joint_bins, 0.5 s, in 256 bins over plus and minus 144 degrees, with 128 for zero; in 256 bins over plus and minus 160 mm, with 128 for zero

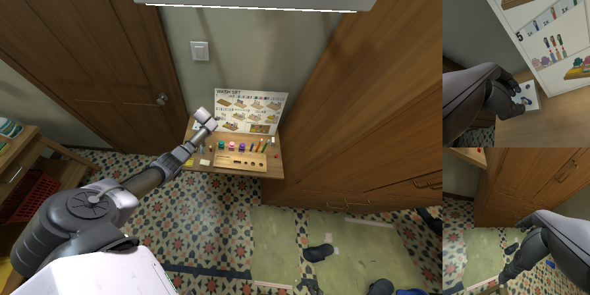R joints -41 21 129 5 -50 17, 270 -329 83, 0 0 -100, 100 0 0, 96, tips 15 -12 123, 26 105 124, 5 106 125, -16 106 122, -40 102 103. L joints 28 22 54 -8 -57 49, 576 561 89, 0 0 -100, -60 -80 0, 25, tips 15 -26 124, 22 -67 125, 5 -67 126, -11 -40 66, -27 -38 60. Torso joints 539. Base. Head 45 60. Camera 207 48 856, 35 36 -87, 71 -70 0

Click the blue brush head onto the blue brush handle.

128 128 128 128 128 128 255 128 128 128 128 128 128 128 128 128 128 128 128 128 128 128 129 127 122 126 133 130 40 128 124 128 128 132 128 128 133 128 128 128 128 128 128 128 128 128 128 128 128 128
